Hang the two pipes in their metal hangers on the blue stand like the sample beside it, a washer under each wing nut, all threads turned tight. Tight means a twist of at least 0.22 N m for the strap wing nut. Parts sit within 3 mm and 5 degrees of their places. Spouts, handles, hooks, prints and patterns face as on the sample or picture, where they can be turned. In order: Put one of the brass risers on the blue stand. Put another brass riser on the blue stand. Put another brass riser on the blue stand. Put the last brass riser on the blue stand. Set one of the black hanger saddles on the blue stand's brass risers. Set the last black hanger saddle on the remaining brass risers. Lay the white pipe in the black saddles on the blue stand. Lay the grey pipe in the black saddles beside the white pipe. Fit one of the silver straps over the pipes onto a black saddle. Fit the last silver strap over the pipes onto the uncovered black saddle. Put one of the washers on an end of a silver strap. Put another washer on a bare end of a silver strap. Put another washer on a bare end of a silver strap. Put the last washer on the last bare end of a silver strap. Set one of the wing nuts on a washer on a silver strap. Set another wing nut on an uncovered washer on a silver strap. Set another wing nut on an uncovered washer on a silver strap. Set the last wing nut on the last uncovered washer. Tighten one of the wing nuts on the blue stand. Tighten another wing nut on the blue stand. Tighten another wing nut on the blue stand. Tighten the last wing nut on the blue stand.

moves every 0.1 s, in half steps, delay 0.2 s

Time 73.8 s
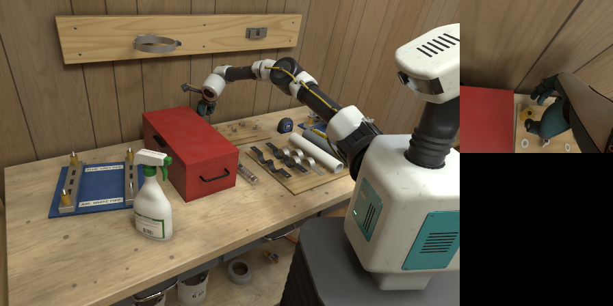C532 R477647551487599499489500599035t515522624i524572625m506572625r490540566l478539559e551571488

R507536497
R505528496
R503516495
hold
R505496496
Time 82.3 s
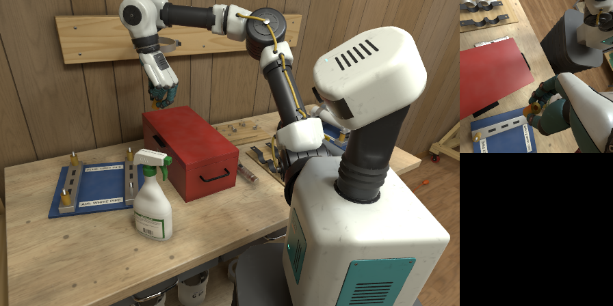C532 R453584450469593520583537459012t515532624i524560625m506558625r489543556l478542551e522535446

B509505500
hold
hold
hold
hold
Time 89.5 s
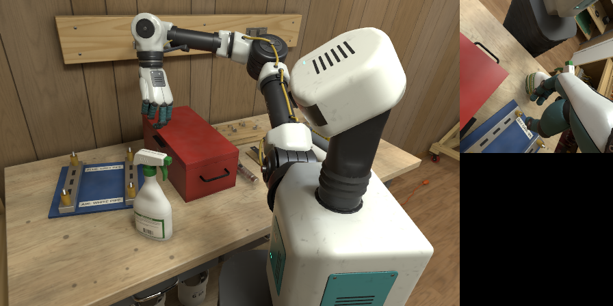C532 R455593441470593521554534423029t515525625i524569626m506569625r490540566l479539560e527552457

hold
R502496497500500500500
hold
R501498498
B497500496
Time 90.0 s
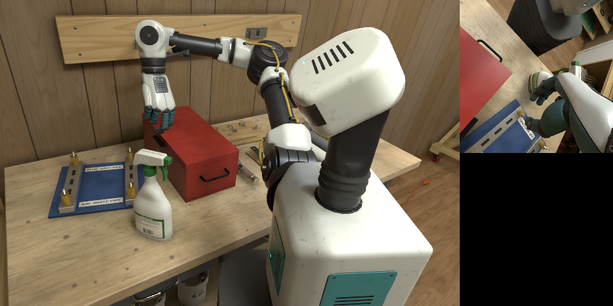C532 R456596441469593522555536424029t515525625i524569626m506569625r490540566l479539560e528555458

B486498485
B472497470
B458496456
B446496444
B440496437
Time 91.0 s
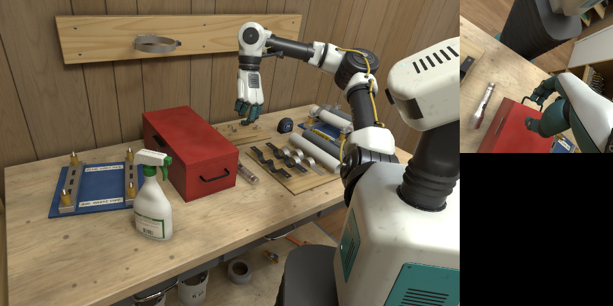C532 R522596464475593529533536413029t515525625i524569626m506569625r490540566l479539560e595555462

B489499487
hold
hold
hold
hold
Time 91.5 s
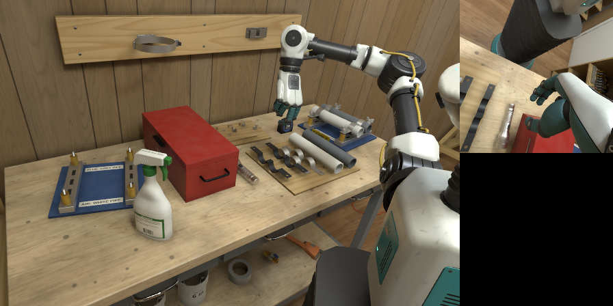C532 R545596467478593531525536410029t515525625i524569626m506569625r490540566l479539560e617554458

hold
hold
hold
hold
hold
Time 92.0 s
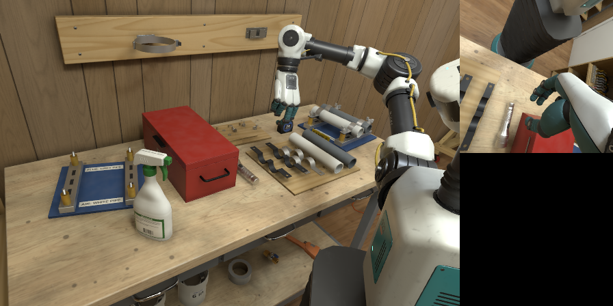C532 R544596467478593531525536410029t515525625i524569626m506569625r490540566l479539560e618555459

hold
R503508514496496495500
R504524531490490489500
R505552555483484482500
R505574570481480478500
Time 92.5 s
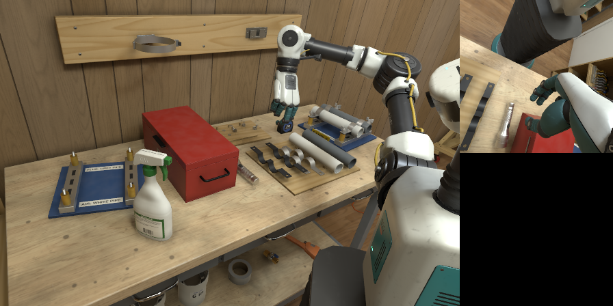C532 R544597468479593530526535410029t515525625i524569626m506569625r490540566l479539560e617555459

R507592574479480477500
R506598568480480480500
R505604558482482484500
R505610551484484487500
R507614540488486490500
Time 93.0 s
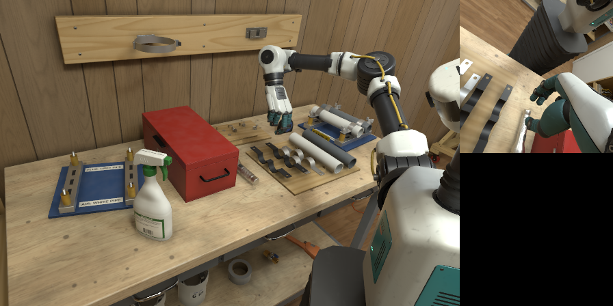C532 R546616483492599512544514411029t515525625i524569626m506569625r490540566l479539560e602557461

R505614529491490492500
R505600518494494494500
R505576508
R504542500500498500500
R502516497
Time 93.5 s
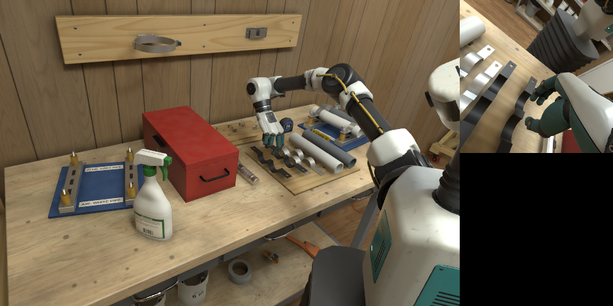C532 R547643493500600500553500415029t515525625i524569626m506569625r490540566l479539560e584568463

hold
hold
hold
R505508496
R509520494
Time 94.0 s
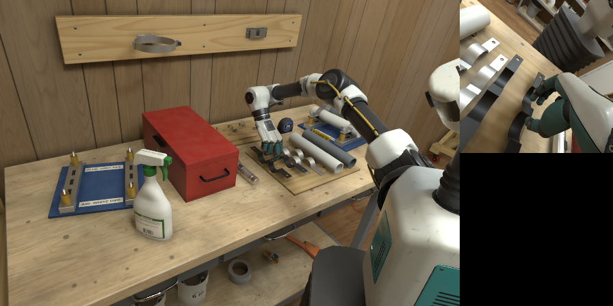C532 R547649493500600500554500416029t515525625i524569626m506569625r490540566l479539560e582571463

R507524493
R503518495
R502510497
R502502497
hold
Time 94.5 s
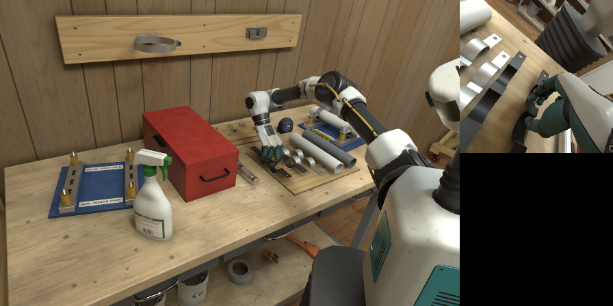C532 R548654493500600500554500416029t515525625i524569626m506569625r490540566l479539560e582572464

Rt500506500i500493500m500495500
hold
Rt500506500i500493500m500494500
Rt500505500i500493500m500494500
Rt500505500i500493500m500494500
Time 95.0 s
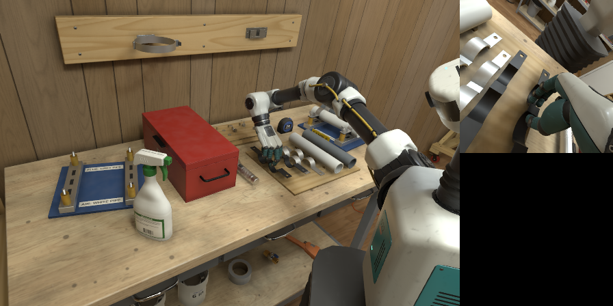C532 R548654493500600500554500416019t515530625i524563626m506565626r490540566l479539560e581573464

Rt500500499i500498499m500494500
Rt500506498i499495498m500498499l500500499
Rt501514496i499493497m500497497r500500497l500500498
Rt502520494i498491497m499494496l500500497
Rt502520494i498490497r500500497l501500497
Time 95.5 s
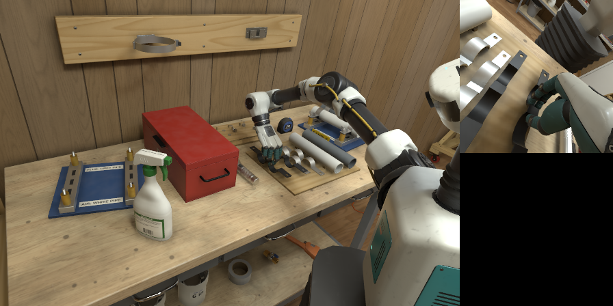C532 R548654493500600500554500416014t515530625i524559626m506560626r490540566l479539559e581573464

Rm499493497r500500497
Rr500500497l501501497
Rr500500497
hold
Rr500501497l500500498
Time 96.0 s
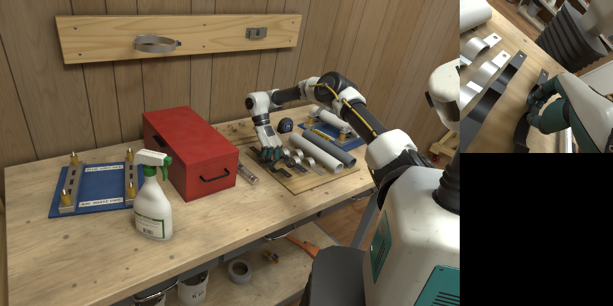C532 R548654493500600500554500416012t514532625i524559626m506560625r490540561l479540555e581572464

hold
R502486497
R502470497r500501498l500501499
R500440496501496503500
R500412496503490502500
R498386492507478504500t503518494r500501499l500501499
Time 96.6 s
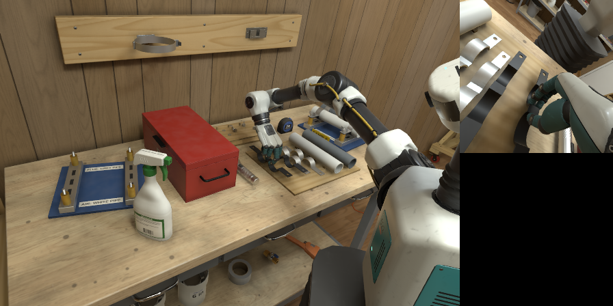C532 R548652493500600500554500416012t514532625i524559626m506560625r490541558l479540552e582572464

R495374490511464505500
R491370487516452505500
R489378488521442504500
R489392488522436502500
R489408488523434501500
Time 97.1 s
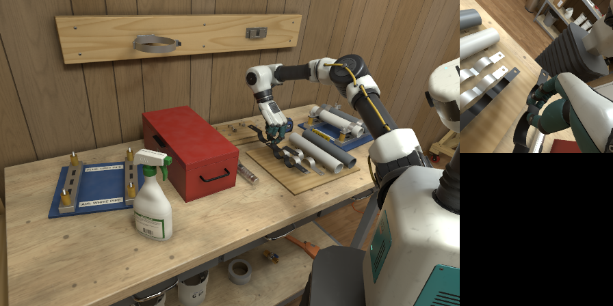C532 R547627492496600506571507430012t515532625i524559626m506560625r490542556l478542551e589558461

R490418486525434497500
R490426486528434497500
R489434488528438497500
R490444489525444495500
R492458490520454494500
